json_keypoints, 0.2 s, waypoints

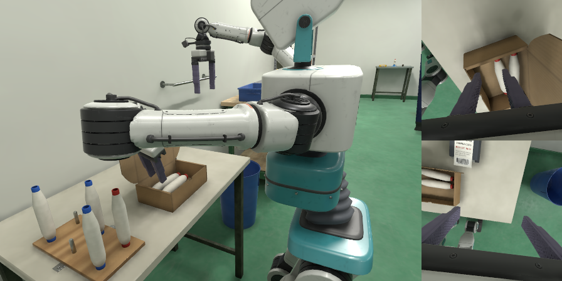R 524 -279 369, 0 0 -100, 0 -100 0, 128. L 496 133 131, 10 -38 -92, 98 -13 16, 44. Base. Camera -34 701 515, 46 -83 -33, -88 -47 -4
{"right": {"points": [523.9, -278.7, 489.2, 524.0, -204.7, 369.2, 523.9, -352.7, 369.2]}, "left": {"points": [484.2, 178.1, 241.5, 527.3, 128.3, 136.2, 464.7, 136.7, 126.0]}, "base": [0.0, 0.0, 0.000]}

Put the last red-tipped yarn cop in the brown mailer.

{"right": {"points": [524.1, -278.3, 489.3, 524.2, -204.3, 369.3, 524.1, -352.3, 369.3]}, "left": {"points": [468.3, 179.5, 262.5, 514.4, 154.6, 149.9, 452.8, 168.8, 139.8]}}
